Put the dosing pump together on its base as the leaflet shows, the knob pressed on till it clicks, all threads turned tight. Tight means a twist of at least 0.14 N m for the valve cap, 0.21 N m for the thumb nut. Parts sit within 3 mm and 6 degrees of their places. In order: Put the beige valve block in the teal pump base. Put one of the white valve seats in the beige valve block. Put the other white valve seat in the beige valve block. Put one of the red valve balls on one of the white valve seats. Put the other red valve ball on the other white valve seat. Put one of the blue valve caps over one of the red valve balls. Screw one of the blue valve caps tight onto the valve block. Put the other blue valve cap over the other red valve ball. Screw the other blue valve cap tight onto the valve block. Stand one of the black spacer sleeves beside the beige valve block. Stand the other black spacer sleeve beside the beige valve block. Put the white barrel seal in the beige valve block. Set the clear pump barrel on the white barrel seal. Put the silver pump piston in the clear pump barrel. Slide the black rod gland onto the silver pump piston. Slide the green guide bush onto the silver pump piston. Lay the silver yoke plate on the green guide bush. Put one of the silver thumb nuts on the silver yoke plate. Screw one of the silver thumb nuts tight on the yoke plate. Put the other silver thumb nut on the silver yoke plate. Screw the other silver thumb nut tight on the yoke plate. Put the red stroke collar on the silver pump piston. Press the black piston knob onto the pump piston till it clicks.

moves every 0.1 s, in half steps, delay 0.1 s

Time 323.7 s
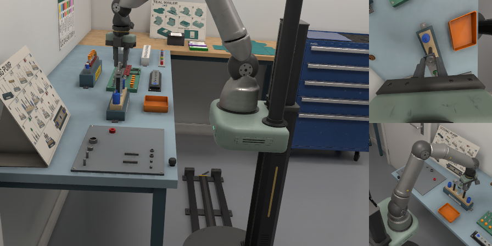C522 R442608666500600499597500476027e515507635

R498500501500526500500
R498500501502536499500
R498500501502530499500
R498500501500520500500
R499500502500516500500
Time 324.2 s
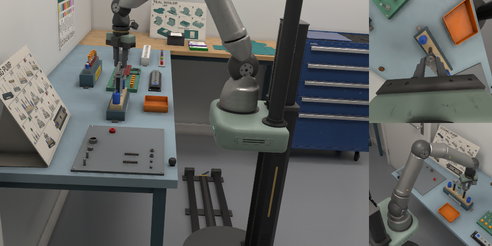C522 R442608666500600500589500454026e514507634

R500500500500498500500
hold
hold
hold
hold
R500500500500460500510
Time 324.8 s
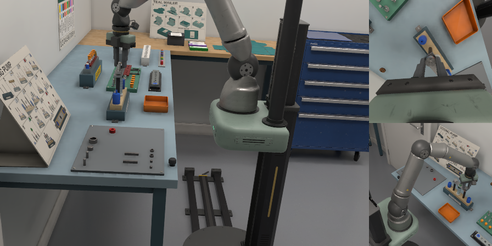C522 R442608666500600500588500453026e514507634

R501498502500422500509
R501498502500410500500
R500500500500408500500
R500500500500408500500
R500500500500416500500
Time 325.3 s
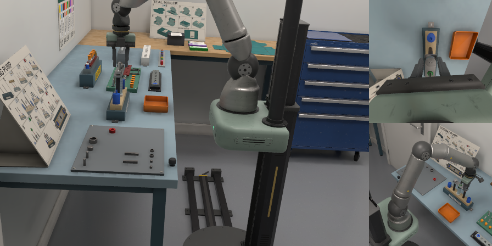C522 R442608667500600500599500515035e516506637

R500500500500448500500
R500500500500482500465
hold
hold
hold
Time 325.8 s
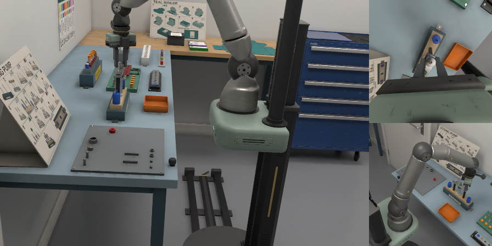C522 R442608667500600500584500554026e516506639

R498500501498504501500
R498500501498516501500
R498500501500528500500
R498500501500532500500
R498500501500534500500
R498500501500536500500
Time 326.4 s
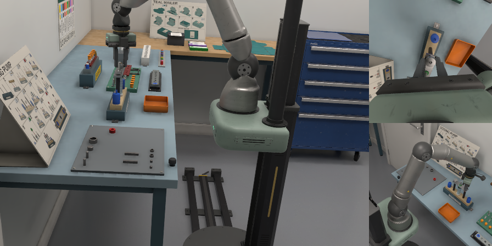C522 R442608667500600500592500539026e516506639

R498500501500536500500
R498500501500536500500
R499500498500536500500
R499500498500536500500
R499500498501532502500
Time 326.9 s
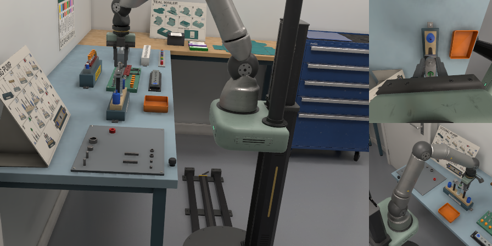C522 R442608667500600500600500509027e516506637

R498500501500520500500
R498500499500508500500
hold
hold
R498500501500514500500
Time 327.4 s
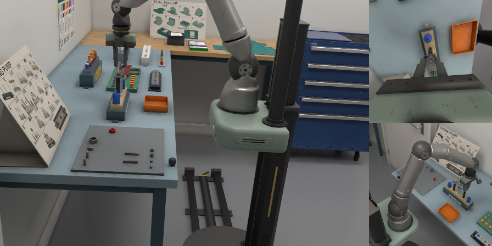C522 R442608667500600500600500493027e515506636

R498500501500528500500
R498500501501534502500
R498500499501536502500
R498500499500536500500
R498500501500536500500
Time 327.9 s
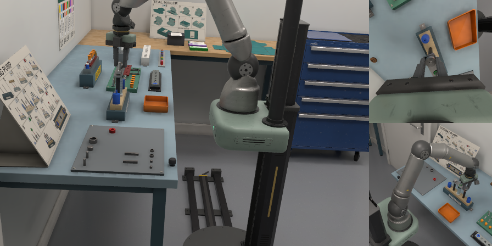C522 R442608667500600500596500471027e515507635

R498500501500536500500
R498500501500536500500
R498500501500536500500
R499500502501536502500
R498500501501534502500
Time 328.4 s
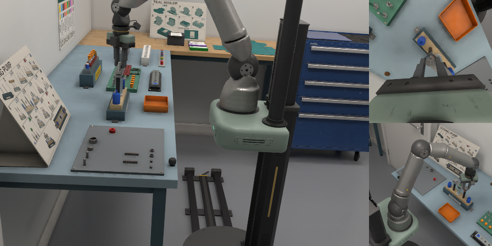C522 R442608667501600500581499441027e514507633

R498500501500532500500
R501500502500522500500
hold
hold
R500500500500502500510
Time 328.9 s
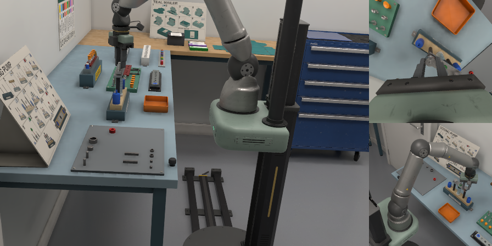C522 R442608666500600500567500425027e514507632

hold
hold
R500500500
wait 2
R500484500
R499464498
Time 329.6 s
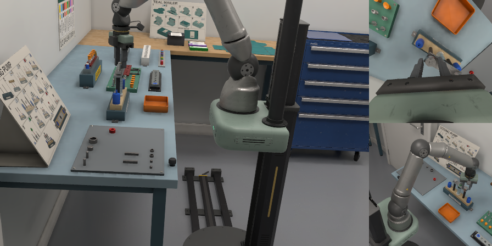C522 R442608667500600500566500425037e514507632

R500438494
R502426485500496500500
R502436466500490500500
R504462444500484500500
R503498422500478500500
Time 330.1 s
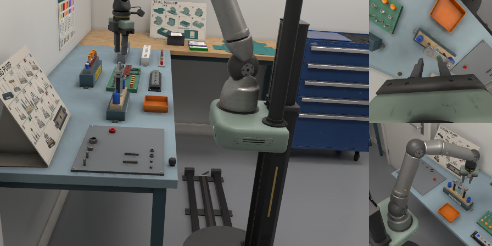C522 R442593663500600500568500427037e522503631

R505526405499474498500
R506544396499472498500
R506550394500470500500
R506550394500470500500
R506552394500470500500
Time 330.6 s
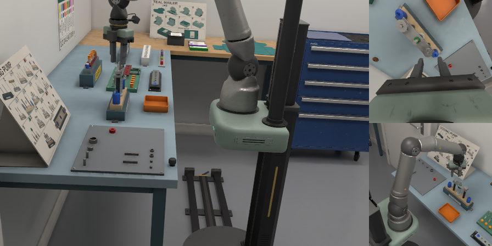C522 R443599637500600500584500446037e525503626

R506552394500470500500
R506552394500472500500
R507556398500472500500
R506558402498474501500
R505566419498478501500
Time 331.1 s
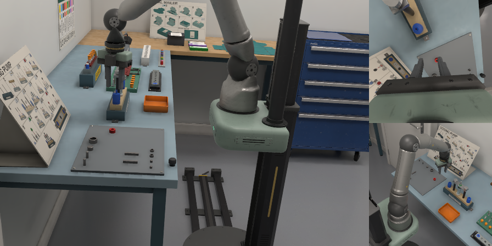C522 R445614607500600501596500472037e520506616

R502576439500482500500
R502580460500490500500
R501580477498494501500
R502562491
R499538498
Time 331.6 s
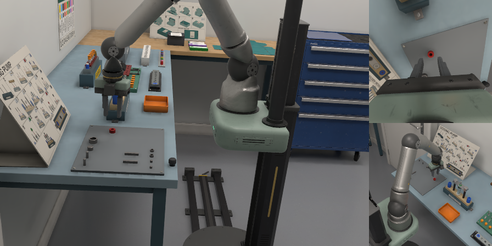C522 R446635592501600500599500486037e510514607

R499518498
R500508500
hold
hold
hold
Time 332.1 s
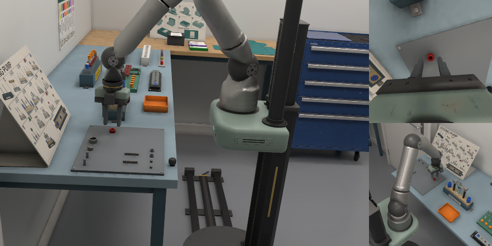C522 R446641592500600500599500487037e507517605

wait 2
R500516500
R500530500
R500530500
R500522500
R500512500
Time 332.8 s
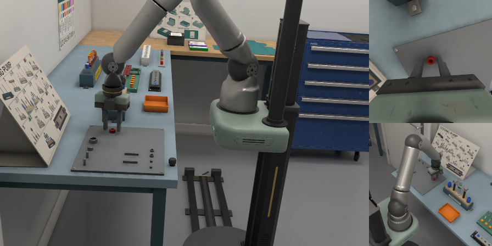C522 R445645592500600500599500487037e504519604

hold
hold
R500500500500500500463
hold
hold
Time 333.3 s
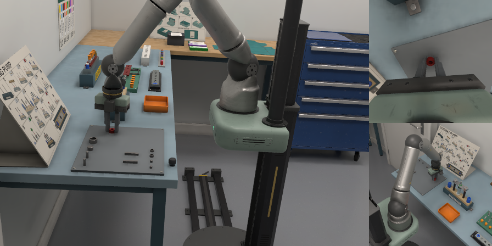C522 R445647592500600500599500487020e503520604

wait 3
R500484500
R500462500
R501434504
R498412509
R498394520
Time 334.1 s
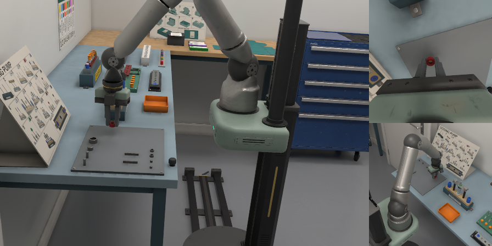C522 R446639592500600500599500486020e508516606

R499388532
R498392549
R496400562
R494410577
R496422589
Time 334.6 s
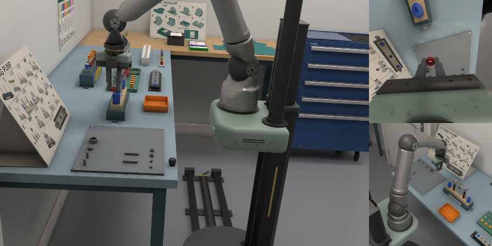C522 R445609603500600500599500487020e522505616

R495436600
R493446607
R494454611
R494462612
R493470607
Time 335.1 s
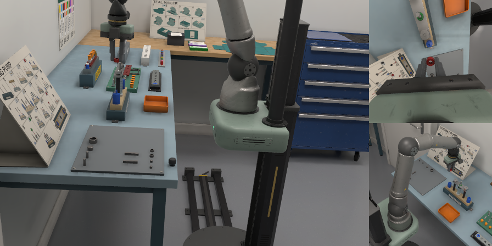C522 R444592631500600500599500487020e528501627

R493484596
R496514570
R497538547
R498544521
R500534508
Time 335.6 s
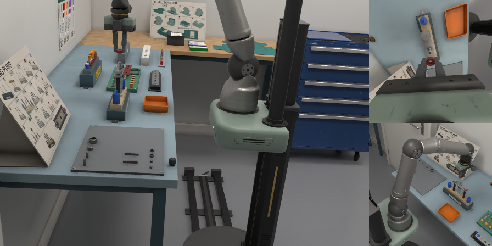C522 R442591653500600500599500487020e525502631

R500520500
R499510498
R500504500
hold
R500500500
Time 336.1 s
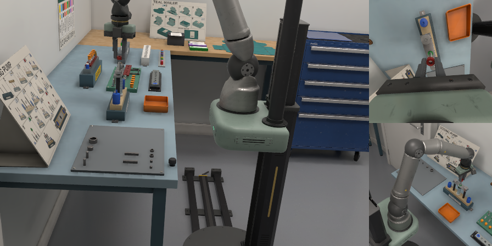C522 R442597654500600500599500487020e523503631

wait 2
R500502500
R500508500
R500510500
R500510500
R500508500
R500508500
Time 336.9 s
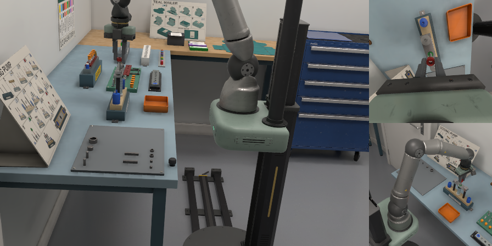C522 R442599654500600500599500487020e522503631

R500508500
R500508500
R500508500
R500510500
R500508500
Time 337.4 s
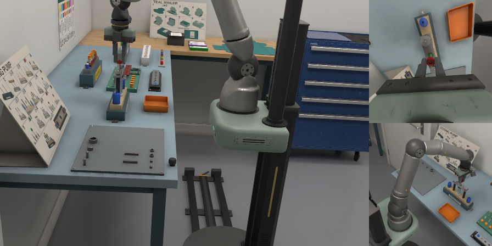C522 R442601654500600500599500487020e521504631

hold
hold
R500510500
R500520500
R500524500
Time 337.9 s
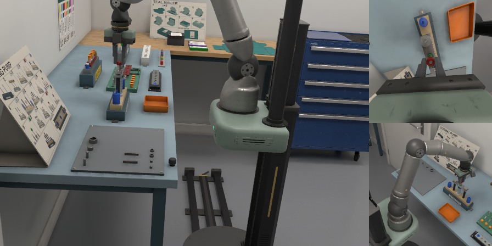C522 R442603654500600500599500487020e520504631

R500520500501498502500
R500516500
R500514500500500500500
hold
R500502500500500500510
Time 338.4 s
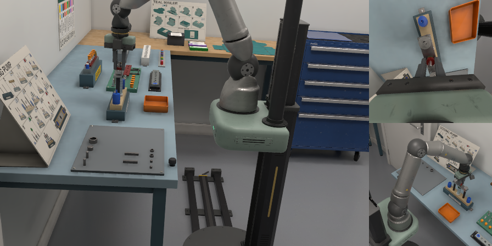C522 R442608654500600500599500487020e518505631

hold
hold
hold
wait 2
R500484500
R500464500
